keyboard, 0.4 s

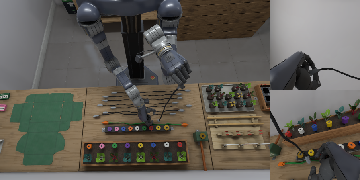R 69 1055 223, 75 67 -3, -29 29 -91, 18, tips 17 24 107, 17 69 108, 6 43 74, -10 40 66, -21 39 60. L 147 569 233, 54 55 -64, -1 76 65, 3, tips 18 -34 106, 18 -58 108, 6 -45 63, -10 -43 56, -22 -42 51. Base. Camera 1143, -5 93 37, 100 5 0

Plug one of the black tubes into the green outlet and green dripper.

R> d2 f2 s1 q1 L> x3
